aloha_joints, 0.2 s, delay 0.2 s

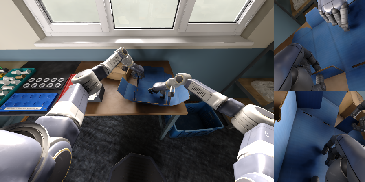R joints 30 71 -90 68 96 -52 -42, 556 -50 2, 1 1 -100, 32 95 1, 34, tips 16 13 109, 15 80 110, 6 44 74, -10 40 67, -21 39 60. L joints 9 78 -72 19 106 -74 -78, 665 97 42, 0 0 -100, -19 98 0, 0, tips 17 -36 106, 19 -51 107, 6 -45 63, -10 -43 56, -22 -42 51. Torso joints 497. Base. Head 10 50. Camera 105 12 574, 63 11 -77, 17 -99 0
[0.160, 1.364, -1.257, 0.325, 1.843, -1.287, -1.354, 0.00, 0.017, -0.036, 0.106, 0.019, -0.051, 0.107, 0.006, -0.045, 0.063, -0.010, -0.043, 0.056, -0.022, -0.042, 0.051, 0.523, 1.234, -1.576, 1.191, 1.684, -0.908, -0.733, 0.35, 0.016, 0.013, 0.109, 0.015, 0.080, 0.110, 0.006, 0.044, 0.074, -0.010, 0.040, 0.067, -0.021, 0.039, 0.060, 0.497, 0.000, 0.000, 0.000, 0.173, 0.874]

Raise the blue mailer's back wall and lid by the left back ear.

[0.288, 1.338, -1.279, 0.595, 1.798, -1.262, -1.246, 0.00, 0.019, -0.045, 0.101, 0.021, -0.043, 0.102, 0.006, -0.045, 0.063, -0.010, -0.044, 0.056, -0.022, -0.042, 0.050, 0.511, 1.215, -1.592, 1.163, 1.673, -0.899, -0.740, 0.42, 0.019, 0.013, 0.111, 0.012, 0.091, 0.114, 0.006, 0.044, 0.074, -0.010, 0.040, 0.066, -0.021, 0.039, 0.060, 0.496, 0.000, 0.000, 0.000, 0.171, 0.874]
